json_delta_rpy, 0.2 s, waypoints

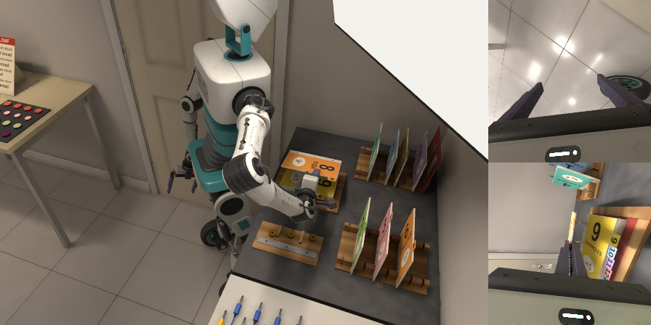R 257 -305 947, 62 75 -25, -16 -19 -97, 4. L -181 327 393, -34 0 -94, 94 3 -34, 128. Base. Camera -289 -1131 1860, 23 71 -67, 95 -33 -2

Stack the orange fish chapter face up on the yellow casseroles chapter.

{"right": {"position": {"x": 0.5, "y": -1.4, "z": -21.3}, "rotation": {"roll": 0.3, "pitch": -0.3, "yaw": 0.1}, "grip": 0.00}, "left": {"position": {"x": 0.1, "y": 0.0, "z": 0.1}}}
